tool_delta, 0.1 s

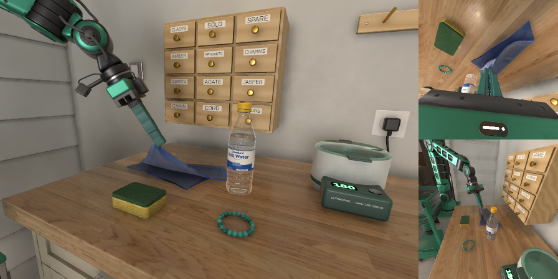R -128 124 519, 51 86 8, -13 -1 99, 3. Camera 233, 1 22 98, 100 -3 0

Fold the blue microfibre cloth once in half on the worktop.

R517518486509509515502
